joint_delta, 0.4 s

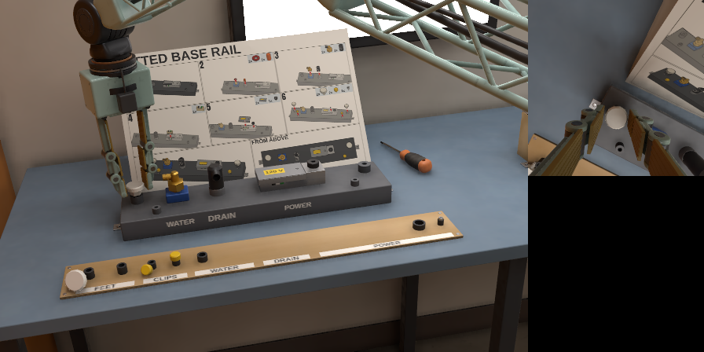R joints 50 67 45 0 68 -161, 711 -823 96, 0 0 -100, -94 -35 0, 44. Torso joints 152. Base. Camera 604 395 677, -12 -89 -45, -98 17 -6

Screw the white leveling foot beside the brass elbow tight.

R500500501500500470485 B500500500
